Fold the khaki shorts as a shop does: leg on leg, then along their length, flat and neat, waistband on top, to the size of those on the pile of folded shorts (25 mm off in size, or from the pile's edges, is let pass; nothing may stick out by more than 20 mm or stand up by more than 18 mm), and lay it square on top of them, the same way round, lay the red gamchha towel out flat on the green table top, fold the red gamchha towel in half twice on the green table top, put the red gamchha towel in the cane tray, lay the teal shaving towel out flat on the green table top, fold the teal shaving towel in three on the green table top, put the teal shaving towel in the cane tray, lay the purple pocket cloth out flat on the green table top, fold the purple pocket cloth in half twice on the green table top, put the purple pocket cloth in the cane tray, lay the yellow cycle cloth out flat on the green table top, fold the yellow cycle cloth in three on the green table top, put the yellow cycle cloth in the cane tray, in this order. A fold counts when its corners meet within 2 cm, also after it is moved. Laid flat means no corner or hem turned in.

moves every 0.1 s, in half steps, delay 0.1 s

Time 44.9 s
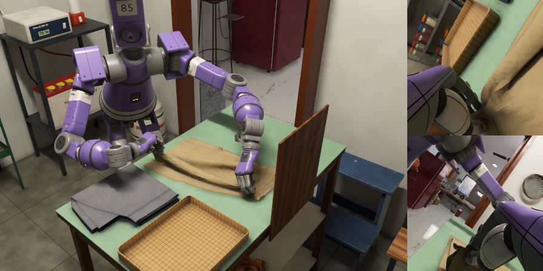C533 R446722573540577550549436559000t515536625i521550626m508552627r487547621e360717574 L535733523530592475559503581014t515467625i521437625m504440626r488440622e527681626

Lt500495500i500504500m500506500r500505500
Lt500495500i500504500m500506500r500505500
Lt500494499i500505500m500506499r500505500
Lt500494499i500505500m500506499r500505500
Lt500494499i500505500m500506499r500505500
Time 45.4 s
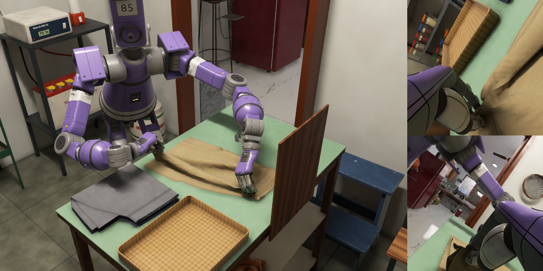C533 R446722573540577550549436559000t515536625i521550626m508552627r487547621e360717574 L535733523530592475559503581002t515462625i521443626m504447626r488448622e527681626

Lt500493500i500506500m500506500r500505500
Lt500498499i500507499m500506499
Li500508499
Li500509498
Lt501481494i499509496m501507496
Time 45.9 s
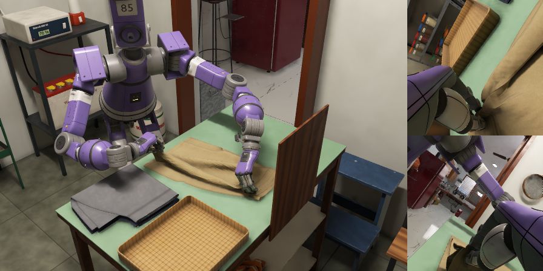C533 R446722573540577550549436559000t515536625i521550626m508552627r487547621e360717574 L535733523529592474559503581001t515465626i522448626m503451627r488453622e527681626

Lt503467487i498515493m501510494
Lt505457479i497519489m502513492
hold
Li497521489
hold
